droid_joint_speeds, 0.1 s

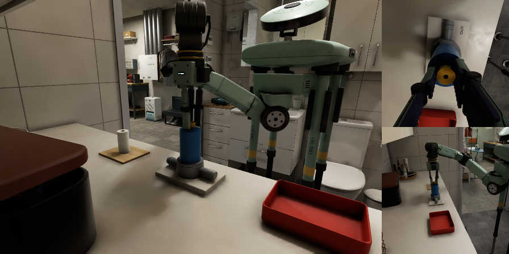R joints 53 117 -70 88 -62 109 120, 703 -18 168, 0 0 -100, -97 -25 0, 25. Torso joints 600. Base. Camera 1092 362 297, -69 -67 -26, -70 72 0

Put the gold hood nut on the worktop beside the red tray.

[-0.15, -0.37, 0.30, 0.05, -0.34, 0.30, -1.85, 0.84, 0.020, 0.000, 0.000, 0.00]
